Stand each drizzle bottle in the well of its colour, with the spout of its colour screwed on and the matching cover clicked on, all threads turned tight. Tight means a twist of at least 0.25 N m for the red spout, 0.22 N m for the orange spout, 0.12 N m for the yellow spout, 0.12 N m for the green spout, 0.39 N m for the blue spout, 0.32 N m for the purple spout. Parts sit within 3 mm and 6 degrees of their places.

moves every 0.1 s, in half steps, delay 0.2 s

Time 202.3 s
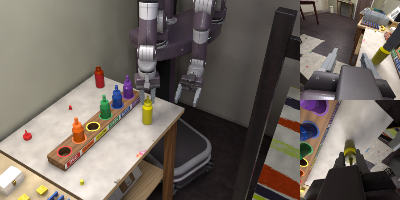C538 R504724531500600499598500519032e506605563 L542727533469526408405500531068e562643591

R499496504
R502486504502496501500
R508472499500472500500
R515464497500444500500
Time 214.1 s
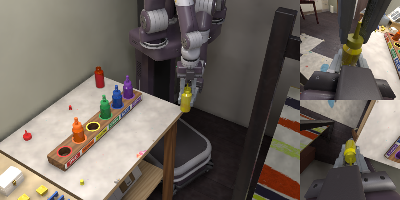C538 R544713534500600499400500505032e525600571 L542728533469526408405499531042e562643591

R499498504500534500500
R502498504501526498500
R500498506501524498500
R499498504501522498500
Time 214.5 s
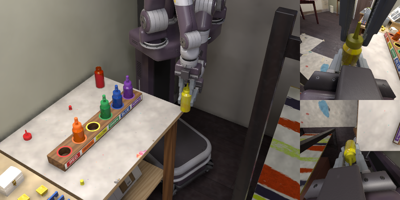C538 R543713534500600499409501542032e525599571 L542728533469526408405499531042e562643591

R499498504501526498500
R500498506501544498500
R499498507501562498500
R499498507501570498500
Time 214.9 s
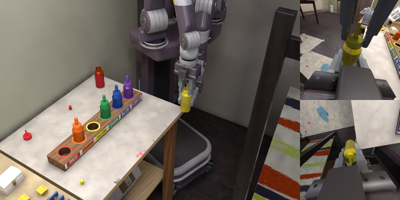C538 R543713534500600499419501558032e525599571 L542728533469526409405499531042e562643591

R501498508501568498500
R501498508501550498500
R502498507501532498500
R503498505503526500500
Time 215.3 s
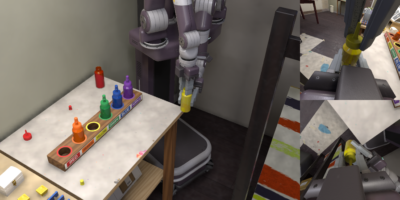C538 R542713535500600498456502590032e524599572 L542728533469526409405499531042e562643591

R503498505503524500500
R502498504501524498500
R502498507501528498500
R502498507501544498500
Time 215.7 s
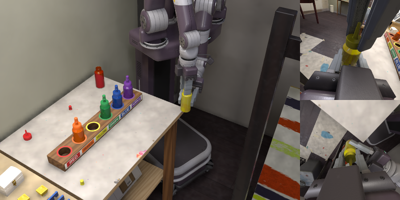C538 R542713535499600498475501597032e525599572 L543728533469527409405499531042e562643591

R504498508503560497500
R504498508503568497500
R505498510501570498500
R506498508501566498500
